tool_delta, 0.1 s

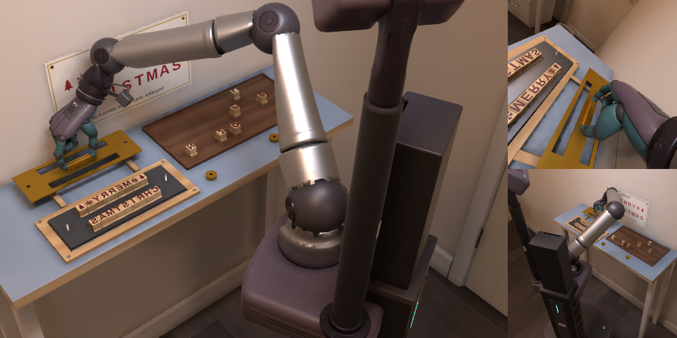R -363 964 1119, 0 100 0, -77 0 -64, 36, tips 15 12 124, 15 81 125, 7 45 63, -10 42 57, -22 42 51. Base. Camera 1013, 1 66 75, 100 -2 0

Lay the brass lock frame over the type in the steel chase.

R530498484500500500485t502531494i503470493m500500500r500501499l500500500 B500500500
